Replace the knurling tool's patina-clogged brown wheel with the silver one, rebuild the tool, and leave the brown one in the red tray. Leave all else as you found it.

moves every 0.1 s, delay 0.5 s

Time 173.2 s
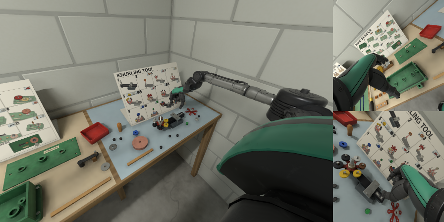C537 R516601398500600501415500553021t515521624i516572625m506543574r490540566l479539559e588546320 L387565267500600499561499421096t515512623i521394624m504394625r488393622l472396602e392561176 E462534

R478500484499482501500
R479500484499483501500
R483504488500486500500
R489506492500491500500
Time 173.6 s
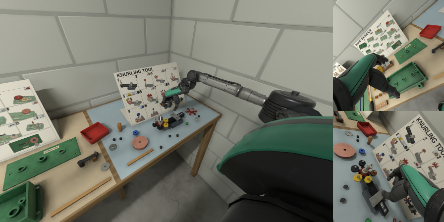C537 R507601391500600500404500528021t515521624i516572625m506543574r490540566l479539559e584549323 L387565267500600499561499421096t515512623i521394624m504394625r487393622l472396602e392561176 E462534

R495505496500496500500
hold
hold
R500500500
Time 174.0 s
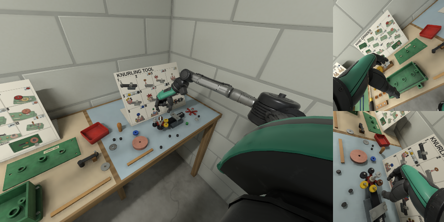C537 R498601384500600500400500503021t515521624i516572625m506543574r490540566l479539559e578553325 L387565267500600499561499421096t515512623i521394624m504394625r487393622l472396602e392561176 E462534

hold
hold
R501509501
R502518502500501500500t500503500i499498500
